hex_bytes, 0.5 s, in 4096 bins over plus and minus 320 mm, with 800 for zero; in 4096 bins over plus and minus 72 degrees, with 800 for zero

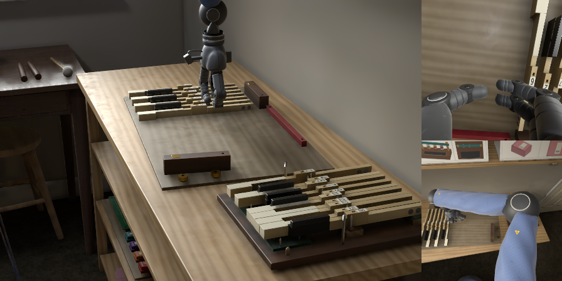R 4 647 1892, 1 100 -1, -25 1 97, 14, tips 0 -19 159, 15 17 160, -15 18 160. Base. Camera 714, 0 37 93, 100 1 0

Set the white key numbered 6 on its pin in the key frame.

866A1682F800800800E8F800800800800800800800800800800800800
